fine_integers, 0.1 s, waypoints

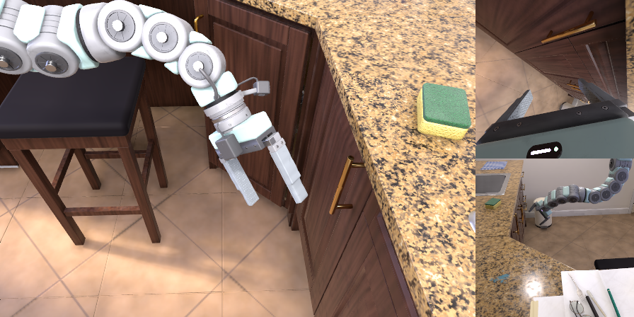R 631 -106 786, 45 -50 -74, 60 -44 66, 110. Base. Camera 556 -473 1288, 2 67 -74, 100 -4 0
63068,-10585,78644,21894,10384,2710,11000,0,0,0

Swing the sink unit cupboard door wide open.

64007,-10455,78278,22583,8845,4673,11000,-24,-43,0
